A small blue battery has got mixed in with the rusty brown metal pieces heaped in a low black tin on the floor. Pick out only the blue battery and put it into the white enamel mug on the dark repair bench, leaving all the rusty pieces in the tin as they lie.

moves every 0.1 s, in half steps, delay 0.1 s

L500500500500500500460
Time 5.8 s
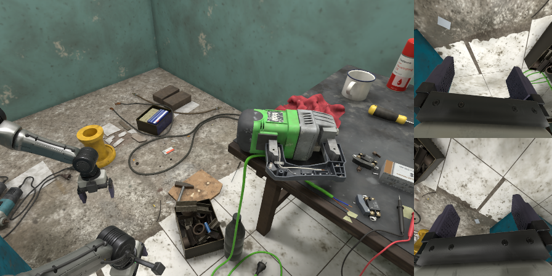C541 R448703333509599507488508401094e405609276 L392716410504599486597499526094e322625414

R498494506500498500500 L494500504504502498460
R495484514502494502500 L481500509508502497460
R488470527504488504500 L463502518516506495500
R481456539506482504500 L446502527525508492500
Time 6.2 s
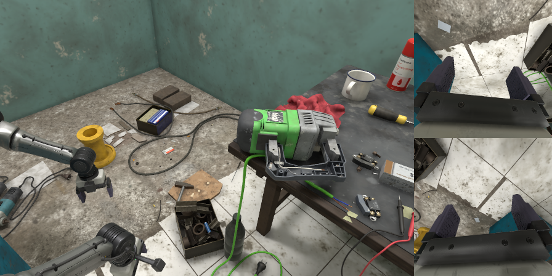C541 R448700335508599508491509401094e405609275 L390716411506599490597497524089e319626414

R477446551508478505500 L427502537531512486460
R474438558510476505500 L411500546535518482460
R474434562512474505500e520488497 L400496556537524478460e370502528
R472432564512472507500e520490501 L398492562534528476462e369490540
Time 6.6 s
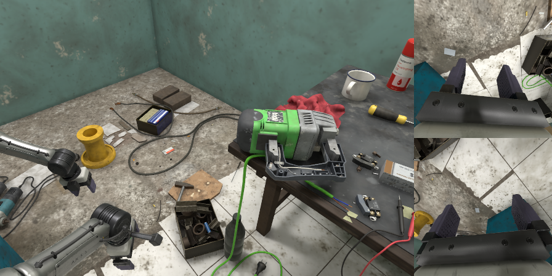C541 R443688346503599515507515401094e409606273 L374715419517598512598482511053e299629415

R474432564512472505500e524492506 L400488566525530478500e372478552
R476432565512474505500e526494508 L402480566517534479500e380468564
R476432563512474503500e525496512 L408472564507534484500e389456581
R476430565514472503500e527498516 L412464560501534492500e406446592
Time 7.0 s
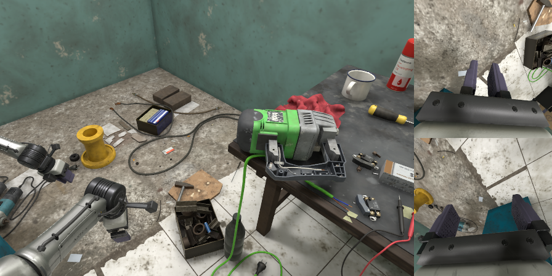C541 R437673359496597523526523406094e414604274 L353712432536591522593467485019e272625426

R476436561512474503500 L424462553498528498500e428444590
R481444553510478503500 L439466540496522504500
R485456539510484501500 L456474527496516506500
R492468526508490501500 L471480516496510504500
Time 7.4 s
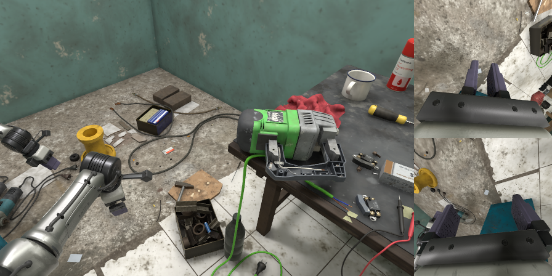C541 R432660371490595530542531415094e419604278 L337704442539591513589466468019e256614444

R495482512504494500500 L484490505498506504500
L492496501
L500500500
R500500500
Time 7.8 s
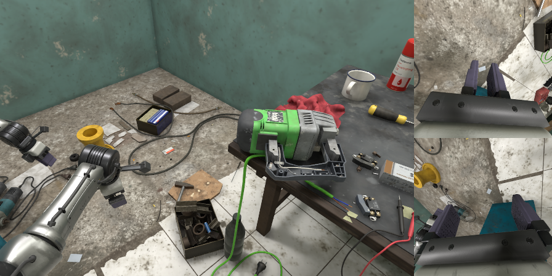C541 R431657373489594532545534417094e420604279 L334702444538592510588468465019e253610449

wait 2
R500500500
B501500497
B502500493
B503500487
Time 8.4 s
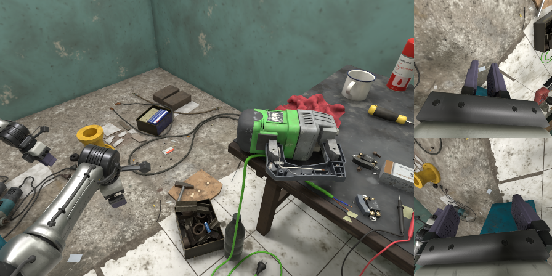C541 R431657373489594532544534417094e420604278 L335702444538592510588468464019e254610450

B504500482
B506500477
B508500473
B510501468
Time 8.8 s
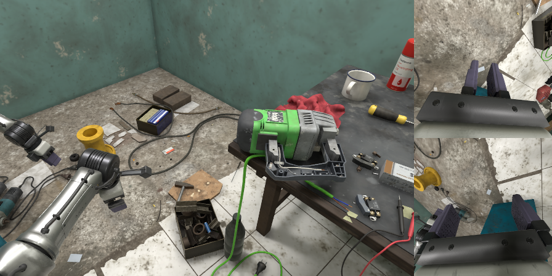C541 R433657369491594533540534415094e417604276 L340702444538592508586468460019e259610454

B512501463
B514501458
B515502454
B517503450
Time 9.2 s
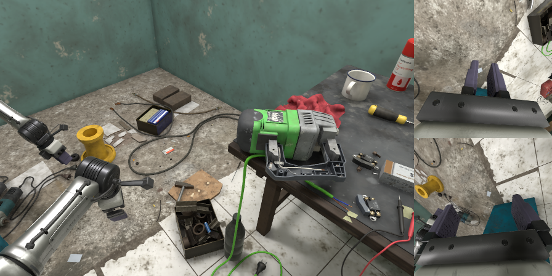C541 R437657362494594534531534411094e411604270 L352702447539592504581468451019e273610465

B520504446
B523505442
B526507438
B528509434
